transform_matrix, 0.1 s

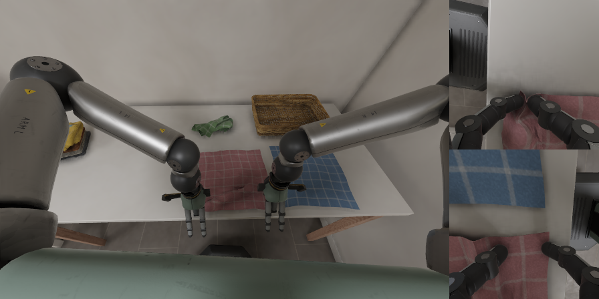R 352 -152 19, -1 0 -100, -100 -8 1, 37, tips 0 -27 145, 23 102 129, 0 27 147, -23 102 129. L 322 112 16, 3 0 -100, 99 12 3, 3, tips 0 13 144, 23 -97 134, 0 -8 145, -23 -100 131. Base. Camera 129 3 613, 61 3 -79, 4 -100 0
right matrix: 0.078 -0.997 -0.014 0.352 -0.997 -0.078 0.005 -0.152 -0.006 0.014 -1.000 0.019; gripper: 0.037; thumb: 0.000 -0.027 0.145; index: 0.023 0.102 0.129; middle: 0.000 0.027 0.147; ring: -0.023 0.102 0.129
left matrix: -0.118 0.993 0.025 0.322 0.993 0.118 0.002 0.112 -0.001 0.025 -1.000 0.016; gripper: 0.003; thumb: 0.000 0.013 0.144; index: 0.023 -0.097 0.134; middle: 0.000 -0.008 0.145; ring: -0.023 -0.100 0.131
base: 0.000 0.000 0.000

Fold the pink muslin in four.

right matrix: 0.077 -0.997 -0.018 0.352 -0.997 -0.077 0.004 -0.152 -0.006 0.018 -1.000 0.016; gripper: 0.049; thumb: 0.000 -0.038 0.145; index: 0.023 0.103 0.129; middle: 0.000 0.028 0.146; ring: -0.023 0.103 0.129
left matrix: -0.118 0.993 0.023 0.322 0.993 0.118 0.002 0.112 -0.001 0.023 -1.000 0.015; gripper: 0.007; thumb: 0.000 0.014 0.144; index: 0.023 -0.101 0.131; middle: 0.000 -0.010 0.146; ring: -0.023 -0.101 0.131
